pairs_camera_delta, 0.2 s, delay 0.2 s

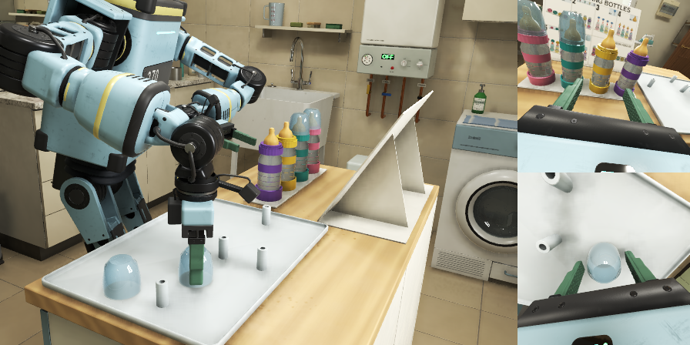R -105 151 768, -6 95 30, 16 30 -94, 75. L -41 -77 1255, 83 36 -43, -53 24 -81, 74. Base. Camera 416, 5 -95 -31

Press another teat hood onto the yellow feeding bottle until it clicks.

R: position x=-1 y=+8 z=+4 rotation rx=-0.1 ry=+0.0 rz=-0.1 | L: position x=+0 y=+0 z=+0 rotation rx=+0.0 ry=-0.1 rz=-0.1 | base forward=+0 left=+0 turn_left=+0.0
